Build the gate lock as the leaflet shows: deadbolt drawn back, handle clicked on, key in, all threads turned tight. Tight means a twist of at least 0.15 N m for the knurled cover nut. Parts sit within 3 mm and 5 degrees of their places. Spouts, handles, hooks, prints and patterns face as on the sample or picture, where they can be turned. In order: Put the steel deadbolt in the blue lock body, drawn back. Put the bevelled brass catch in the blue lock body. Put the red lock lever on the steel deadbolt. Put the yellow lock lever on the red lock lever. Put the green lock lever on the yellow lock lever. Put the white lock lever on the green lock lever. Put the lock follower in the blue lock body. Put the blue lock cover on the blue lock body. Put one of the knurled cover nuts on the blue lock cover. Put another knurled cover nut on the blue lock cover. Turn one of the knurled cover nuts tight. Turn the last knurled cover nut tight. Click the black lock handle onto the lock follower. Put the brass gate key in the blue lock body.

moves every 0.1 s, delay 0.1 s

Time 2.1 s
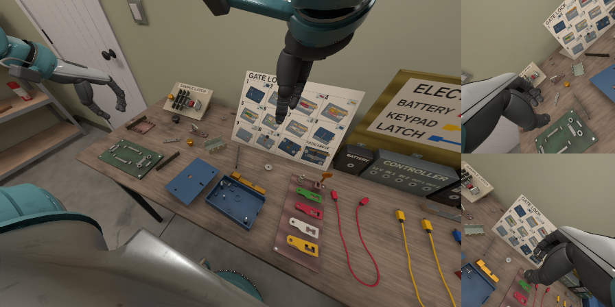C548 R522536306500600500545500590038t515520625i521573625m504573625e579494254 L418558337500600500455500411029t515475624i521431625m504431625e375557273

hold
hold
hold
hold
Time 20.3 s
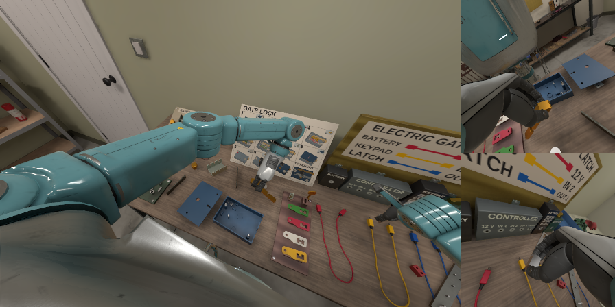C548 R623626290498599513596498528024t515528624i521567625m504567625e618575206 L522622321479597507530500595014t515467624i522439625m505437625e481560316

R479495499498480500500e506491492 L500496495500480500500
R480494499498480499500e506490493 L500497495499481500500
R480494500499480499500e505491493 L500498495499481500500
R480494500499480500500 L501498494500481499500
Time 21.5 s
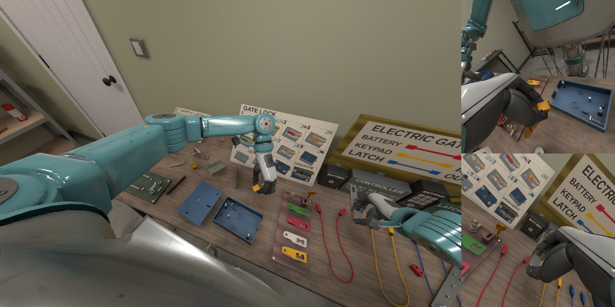C548 R598620290494600504540499592024t515528624i521567625m504567625e622567199 L523621314481598489449500586014t513467624i520439625m503437625e457565323

R480495500500480499500 L499499495500480500500t507462481i500527487m502515493
R480495500500480498500 L499498495500481500500
R478497500500480498500 L499498495500481499500e477499501
R478497499500480499500 L500498495500481499500e478498501
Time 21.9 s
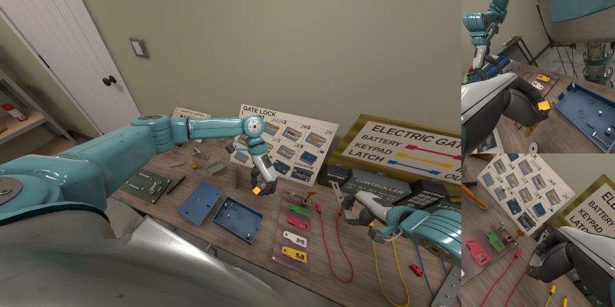C548 R589619289496600502512499599024t515528624i521567625m504567625e623566199 L523620311485598484427500568014t514467624i521439625m505437625e447566323

R478497499501480499500 L500499494500480500500e478499500
R478498498501480499500 L499499494500480500500e479500499
R477499498500480499500 L499498494500481499500e480499498
R476500497500481499500 L499498495500481499500
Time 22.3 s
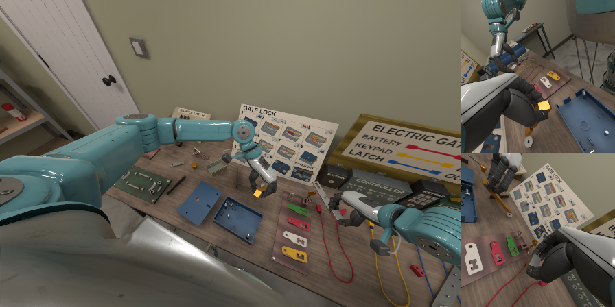C548 R580618289497600501483499599024t515528624i521567625m504567625e623565202 L523620309490598481411500545014t514467624i522440625m505437625e438565323

R475501497500480499500 L499498495500480500500
R475502497500480499500 L499499495500480500500
R477502497500482499500 L500499494500481500500
R480503497500485499500e499500511 L500499494499481500500
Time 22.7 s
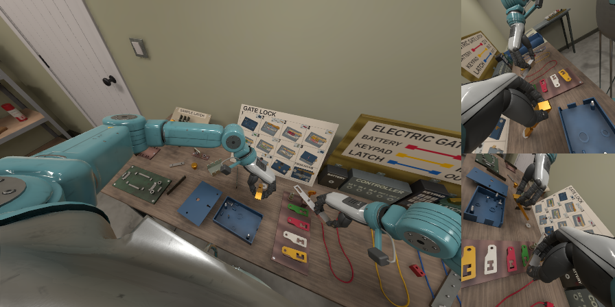C548 R570619288499600500456500590024t515528624i521567625m504567625e622566206 L523620307496598479402500518014t514467624i522440625m505437625e431565322

R487503498500490499500 L500498494500480500500
R494501499501495500500 L499498494500480500500
L499498494500480499500
L499498494500480499500t507462480
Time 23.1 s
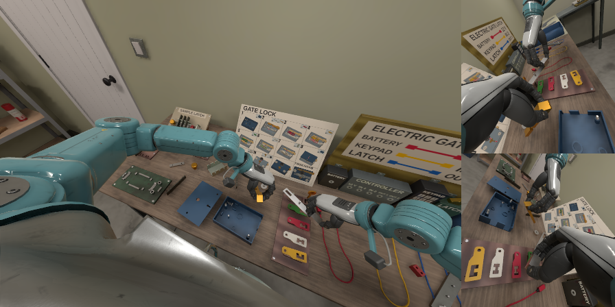C548 R565620287500600500445500584024t515528624i521567625m504567625e622566209 L523619304502597478400500490014t514467624i522440625m505437625e426566321

L500498494500480500500
L500499494500480500500
Rt500517495i500487496 L500499494500480500500
L499498494500480500500
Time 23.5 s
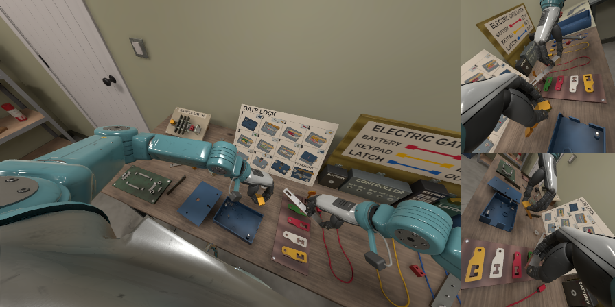C548 R565620287500600500445500584024t515528624i521567625m504567625e622566209 L523619302509597479407500462014t515467624i522439625m505437625e424571318

L499498494500481500500
L500499494500481500500
L500500494500480500500e511514494
L500500494500480500500
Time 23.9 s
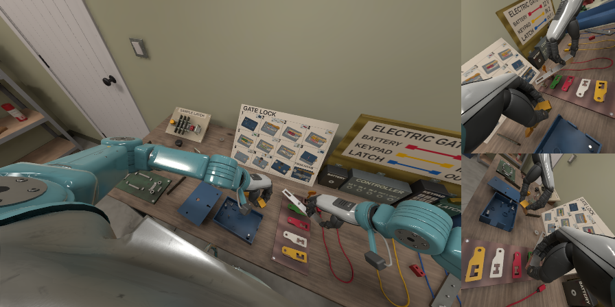C548 R565620287500600500445500584024t514528624i521567625m504568625e622566209 L523619300514597482421500438014t515467624i522439625m505437625e426577314

L500500493500481501500
L500501493500481501500
L500502494501483500500
L499505495501486500500
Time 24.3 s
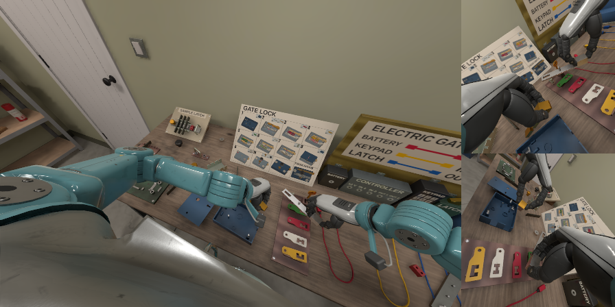C548 R565620287500600500445500584024t514528624i521567625m504568625e622566209 L523619297519597487444500417014t515467624i522439625m505437625e433585310

L499505497500491500500
hold
hold
hold
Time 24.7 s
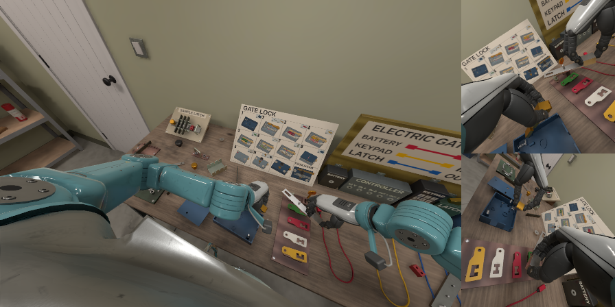C548 R565620287500600500445500584024t514528624i521567625m504568625e622566209 L523621296520597489451500413014t515467624i522439625m505437625e434588308

Rt502516496m501492497 Lt508462480
hold
hold
hold
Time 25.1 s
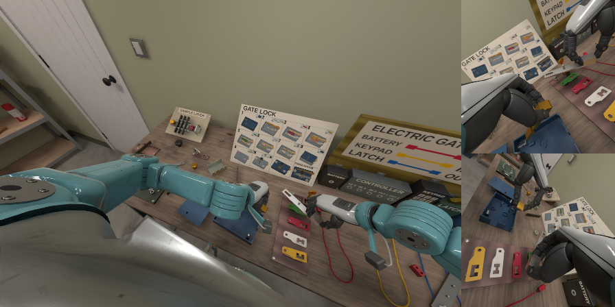C548 R565620287500600500445500584024t514528624i521566625m504567625e622566209 L523621296520597489451500413014t517467624i522439625m505438625e434588308

Lt505462480
L500499500501500501500t503461480
hold
hold
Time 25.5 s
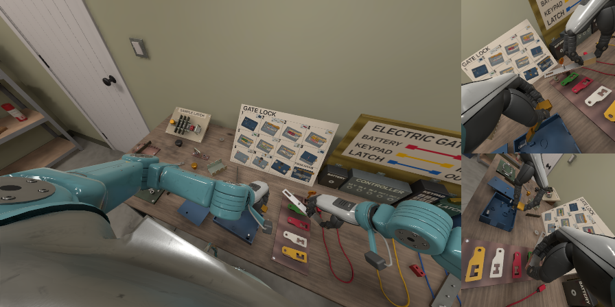C548 R565620287500600500445500584024t514528624i521566625m504567625e622566209 L523621296520597489451500413013t517467624i522439625m505439625e434588308

Rt503517495
hold
hold
L499504501502500502500
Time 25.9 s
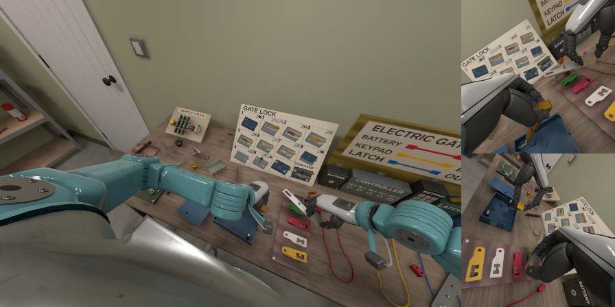C548 R565620287500600500445500584024t515528624i521566625m504567625e622566209 L523621296519598489451500413013t517467624i522439625m505439625e435588308

L499509501504500503500
L499514501503500503500
L500517500
L500516500
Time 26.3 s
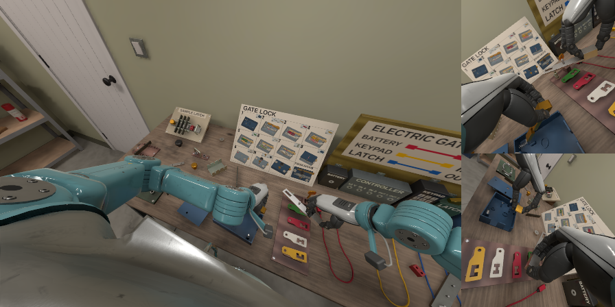C548 R565620287500600500445500584024t515528624i521566625m504567625e622566209 L523625297516598493451502413013t517467624i522439625m505439625e435589307

L500513499501500501500e500502498
L505512497503500505500e514503499
L511514494506500509500e529507497
L514516492508500513500
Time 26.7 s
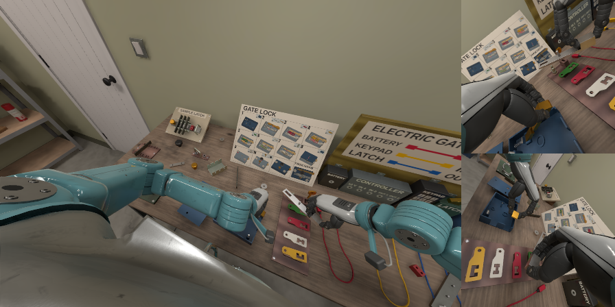C548 R565620287500600500445500584024t515528624i521566625m504567625e622566209 L524631296512599495450502413013t517467624i522439625m505439625e437591306

L514517492508500515500
L512515493507500513500
L508512494506500510500
L504506497
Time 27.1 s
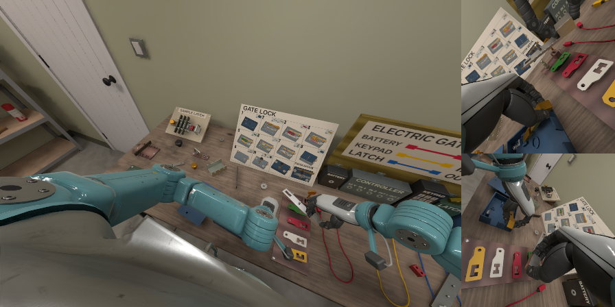C548 R565620287500600500445500584024t515528624i521566625m504567625e622566209 L528638294493600506450502413013t517467624i522439625m505439624e452594303

L501502499501500502500
hold
L500499500
hold
L501500500
L503501499500500501500
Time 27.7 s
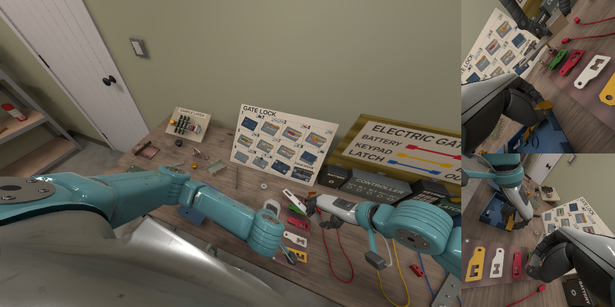C548 R565620287500600500445500584024t515528624i521566625m504567625e622566209 L529639293489599508450502413013t517467624i522439625m505439624e456595301

L505503497501500502500
L505505497502500504500
L505507497503500506500
L504507498504500507500
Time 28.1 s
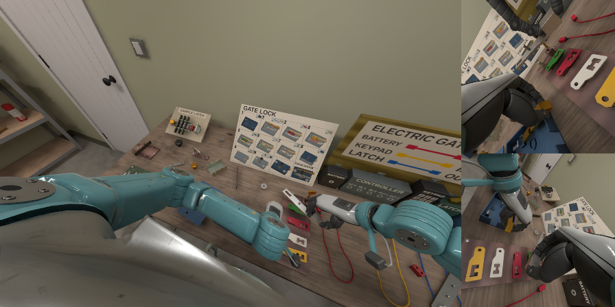C548 R565620287500600500445500584024t515528624i521566625m504567625e622566209 L531642293484598511450501413013t517467624i522439625m505439624e460595299

L504508498505501508500
L503509498505500508500
L502511498504500508500t505461480
L502511498504500508500t504461480
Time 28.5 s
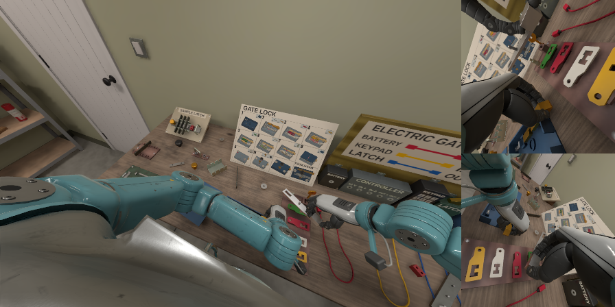C548 R565620287500600500445500584024t515528624i521566625m504567625e622566209 L532645292474595516450501414013t517467624i522439625m505439624e466595297

L501508499504500506500
L500503499502500503500t503461480
L500500500t502461480
hold
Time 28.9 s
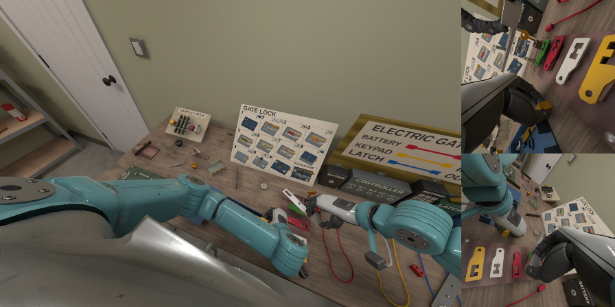C548 R565620287500600500445500584024t515528624i521566625m504567625e622566209 L532648292467592520450501414013t517467624i522439625m505439624e470596294

hold
L500500500t503470487i498521491m500510495
Lt501489497i499507498m500504499
Lt500501500i501500500m500499500
Lt500501500i501499500
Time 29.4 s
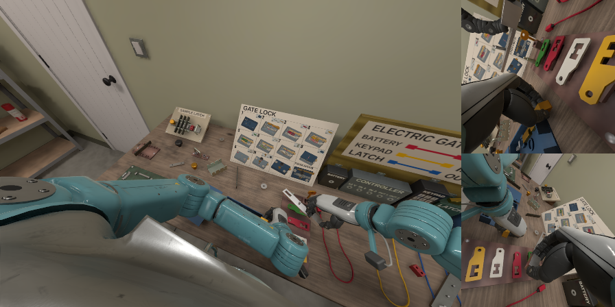C548 R565620287500600500445500584024t515528624i521566625m504567625e622566209 L532648292468592520450501414015t516468624i520439625m505439624e470596294

Lt500501500i501498500m500498500
Lt500501500i500498500m500498500
Lt500506499i501495500m500494500
Lt499506499m500494500
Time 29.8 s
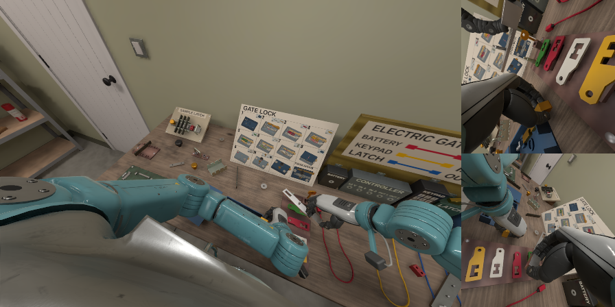C548 R565620287500600500445500584024t515528624i521566625m504567625e622566209 L532648292468592520450501414020t516471625i521436626m505436625e470596294

Lt499504500i500496500m499496501
Lt499500501m499500501
L501499499e503497502
L505495497t500499500m500501500
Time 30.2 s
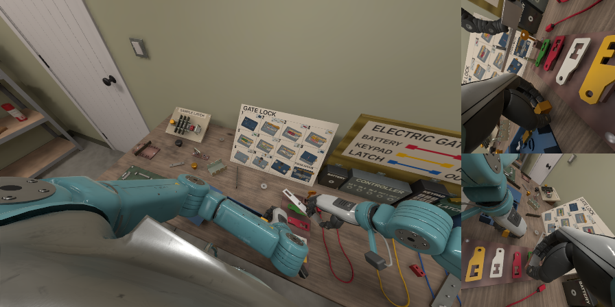C548 R565620287500600500445500584024t515528624i521566625m504567625e622566209 L532648292468592520450501414029t516475625i521432626m504432625e470596294

L510491495
L512492499
L511496505
L509500509
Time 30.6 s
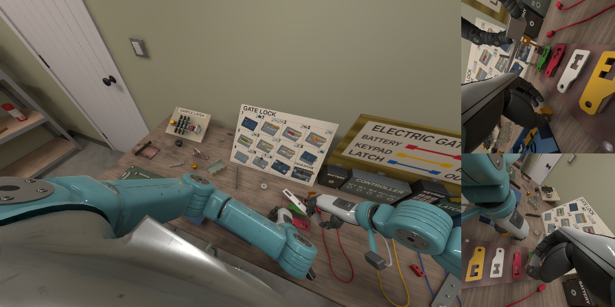C548 R565620287500600500445500584024t515528624i521566625m504567625e622566209 L536645292467592520450501414028t516475624i521432626m504432625e473594294

L506500510
L499500509
L493500507
L491500505t499500500
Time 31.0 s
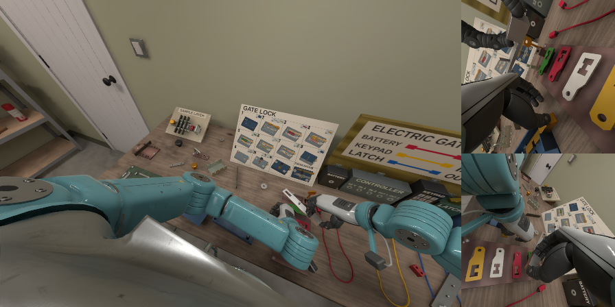C548 R565620287500600500445500584024t515528624i521566625m504567625e622566209 L537645295468592520450501414028t516475624i521432626m504432625e474593295

L491500505
L491500505
L493500504
L495501503
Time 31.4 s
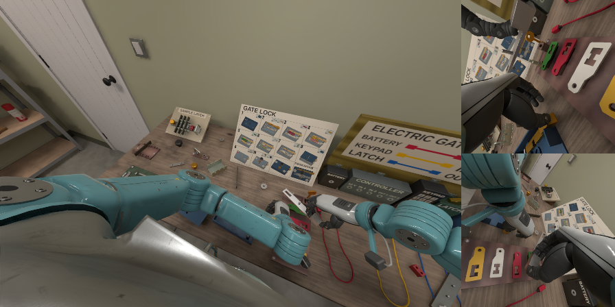C548 R565620287500600500445500584024t515528624i521566625m504567625e622566209 L533645297468592520450501414028t516475624i521432626m504432625e471594297

hold
Lt498500500
hold
hold
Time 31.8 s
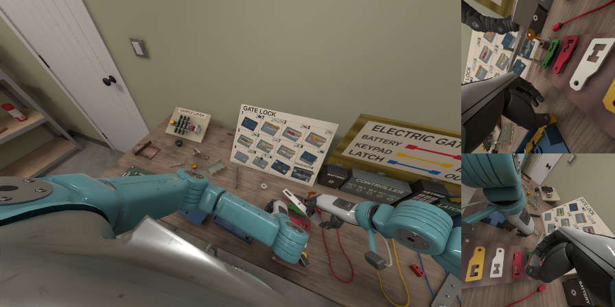C548 R565620287500600500445500584024t515528624i521566625m504567625e622566209 L533645298468592520450501414027t515474624i521432626m504432625e469594297

hold
hold
L500493500t499505500i500496500m500495500
L498485500500501500500t500513500i500490500m500489500
L490478504499506500500t500517500i500485500m500484500e488491517
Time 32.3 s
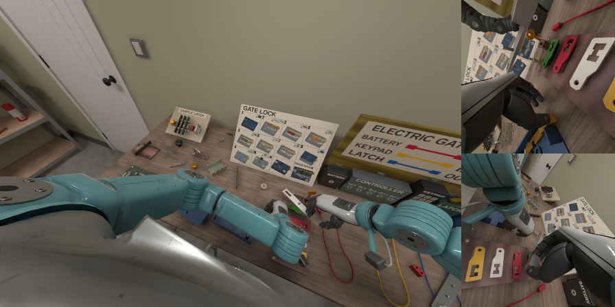C548 R565620287500600500445500584024t515528624i521566625m504567625e622566209 L532644297467592520450501414029t514475624i521431626m504432625e469593298

L479478509497512499500t501518500i500483500m500482500e472487526
L471485515495516499500t501518500i500482500m500482500e457486530
R498499500 L466493516494518499500t501518500i500482500m500482500e447485527
R493501500500498501500 L465496516494519499500t501518498i500483498m500482499e442482523
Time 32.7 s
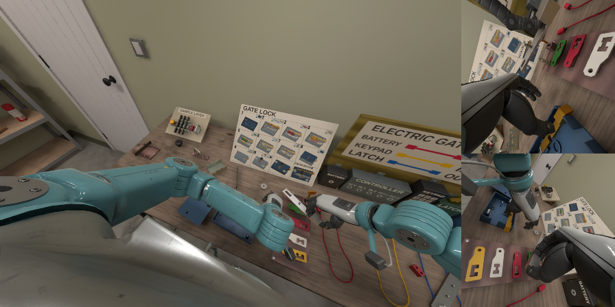C548 R565620287500600500445500584024t515528624i521566625m504567625e622566209 L525636301472594521438499422068t515495625i521412626m504411626e459589307

R486504500499496501500 L465496516495519498500i500489498e440477519
R473509499499492502500 L465497517495519498500m500493500e440473515
R461512499498489503500 L464498517494519499500e440469510
R452514499498487505500 L464497517494518499500e441466504
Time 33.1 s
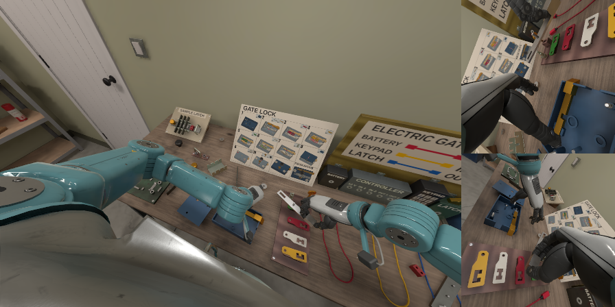C548 R560622287499600499441500580024t515528624i521566625m504567625e620569213 L511635308480596521418495442096t516512623i522395624m504394625e435580315

R448515499498485505500 L465497517494518498500
R447516498498485505500 L465497516494519498500
R447516498498485505500 L465497516494519498500
R451515499498486505500 L465497517494519498500
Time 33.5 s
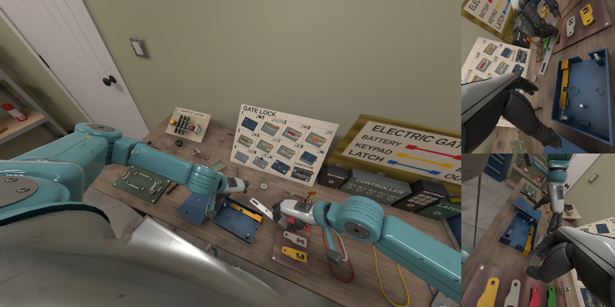C548 R539629286493600494426498567024t515528624i521566625m504567625e612577224 L497634314487598517406493467096t516513623i522394624m504393626e411566315

R456514499498487504500 L465497517494519499500
R470513499499491503500 L466497517494519499500
R483511500499495502500 L467497516494519498500
R493506500 L469497516494518498500
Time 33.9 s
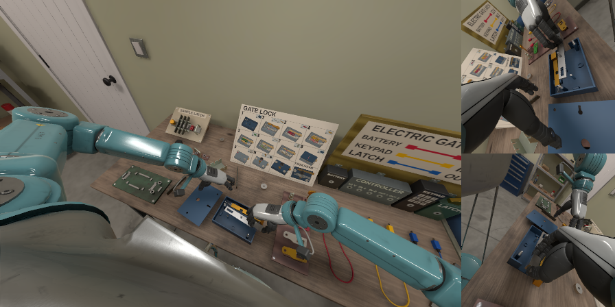C548 R521636285489599490415496552024t515528624i521566625m504567625e602583234 L482633321492599512400493494096t516513623i522394624m504393626e397552310

L470497516495517498500
L469498515495517499500
L468497515495518499500
L473497513495517498500
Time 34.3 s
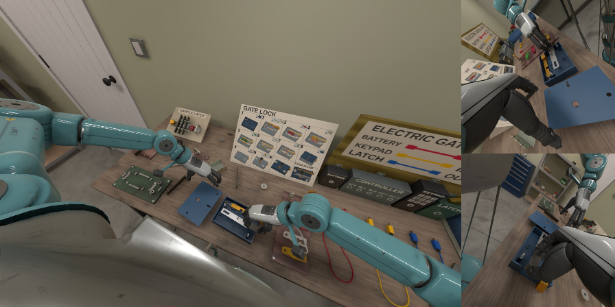C548 R519637285489599489414496551024t515528624i521566625m504567625e601584235 L468631328497600505402496522096t516513623i522394624m504393626e391546306

L479497510496513498500
L487499506497508499500
hold
hold
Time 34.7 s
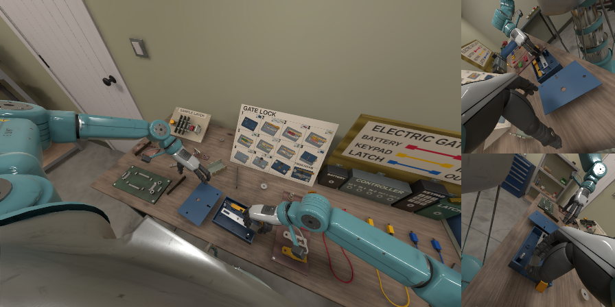C548 R519637285489599489414496551024t515528624i521566625m504567625e601584234 L460630332500600500407500537096t516513623i522394624m504393626e391547305

hold
hold
hold
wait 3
Rt502517496i499487496m500492496
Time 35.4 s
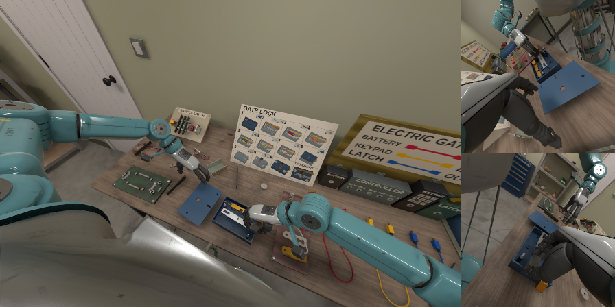C548 R519637285489599489414496551024t515528624i521566625m504567625e601584234 L460631332500600500407500537096t516513623i522394624m504393626e391547306

hold
hold
hold
hold
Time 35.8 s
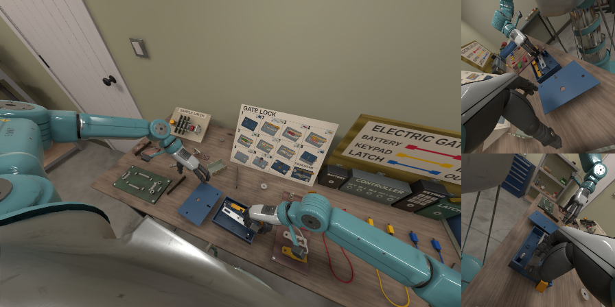C548 R519637285489599489414496551024t516527625i521566625m504566624e601584235 L460631332500600500407500537096t516513623i522394624m504393626e391547306

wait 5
Rt500518495m500494498
hold
hold
hold
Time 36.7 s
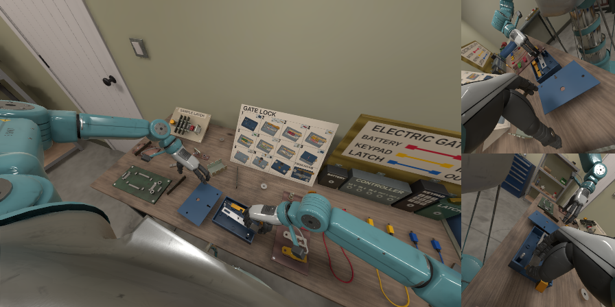C548 R519637285489599489414496551024t515527625i521566625m504566624e601584235 L460631332500600500407500537096t516513623i522394624m504393626e391547306

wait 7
R500500500
R500503501500498501500
R500506502500496502500
R500507502500496501500
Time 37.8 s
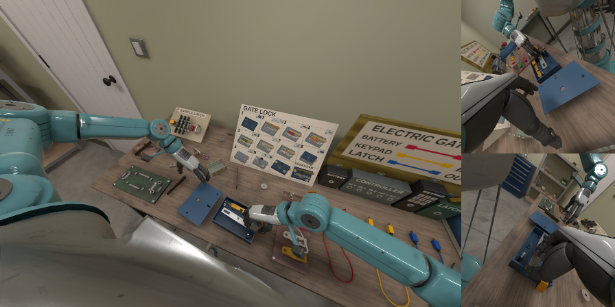C548 R519638286488599488413496550024t515527625i521566625m504566624e601584235 L460631332500600500407500537096t516513623i522394624m504393626e391547306

R501508501
R500510500
R500512499
R500513499
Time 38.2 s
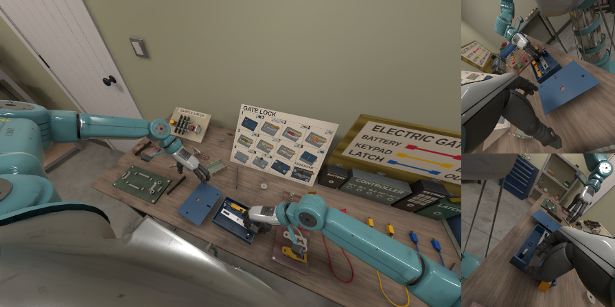C548 R519642286488599488412495547024t515527625i521565625m504566624e600585235 L460631332500600500407500537096t516513623i522394624m504393626e391547306

R500512500
hold
R499501501
hold
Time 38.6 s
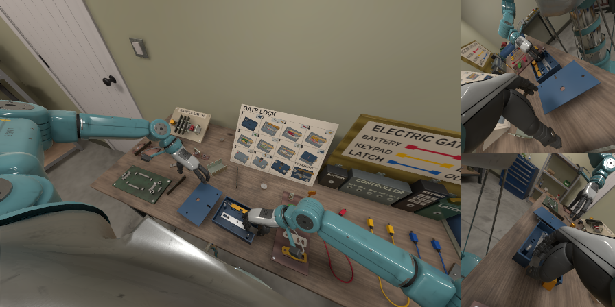C548 R519646286488599488412495547024t514527625i521565625m504566624e598587234 L460631332500600500407500537096t516513623i522394624m504393626e391547306

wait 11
R500501500t500512497i500493498m500497499
Rt500502500i500499500m500499500
Rt500499500i500501500m500501500
Rt500498500i500501500m500501500
Rt500498500i500502500m500502500
R500500500t500498500i500503500m500503500
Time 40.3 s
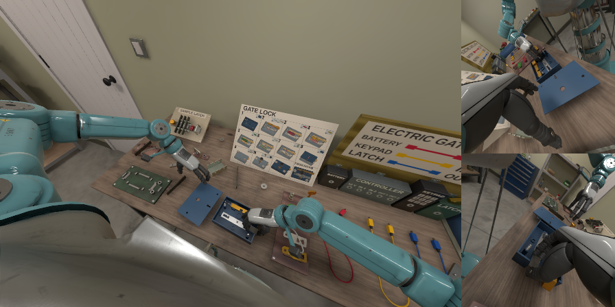C548 R519646286488599488412495547027t514525625i521567625m504567624e598587235 L460631332500600500407500537096t516513623i522394624m504393626e391547306

Rt500496500i500504500m500504500
Rm500503500
hold
Rt501500499m500501500
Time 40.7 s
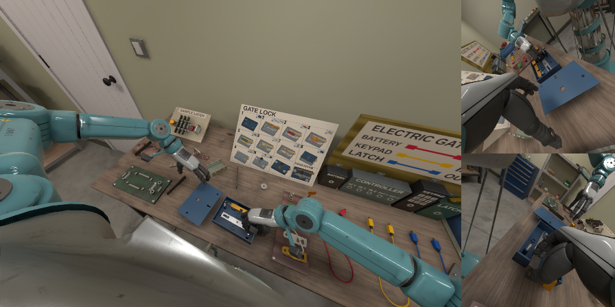C548 R519646286488599488412495547036t514521625i521571625m504571624e598587234 L460631332500600500407500537096t516513623i522394624m504393626e391547306

R500498500m500500501
R500492500
R501484500m500500501
R502474500e509488505
R510472501501499499500
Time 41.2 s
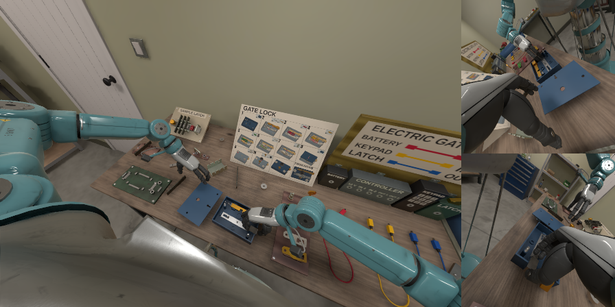C548 R519643286488599488412495547035t515522624i521571625m504572625e599586235 L460631332500600500407500537096t516513623i522394624m504393626e391547306

R526482503502498498500
R541494505503497497500
R548502506504496496500
R550505506504496496500
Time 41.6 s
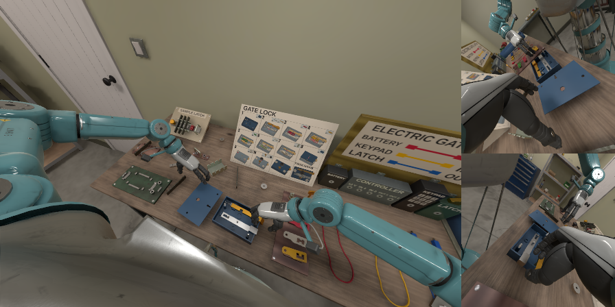C548 R529635287491599491411496545035t515522624i521571625m504572625e606579233 L460630332500600500407500537096t516513623i522394624m504393626e391547306

R550506506504496496500
R549506506504496496500
R545506505504496497500
R537507504503497497500
